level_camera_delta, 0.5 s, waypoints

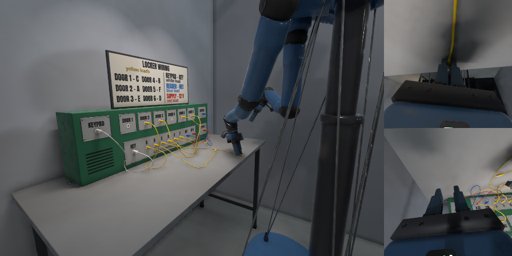R 446 169 1314, -42 88 22, -45 0 -89, 29. L 280 340 1038, 19 92 -35, 87 0 49, 10. Base. Camera 1157, 0 17 99, 100 2 0

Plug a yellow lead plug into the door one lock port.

R500500500 L461352519533462502490 B500500500
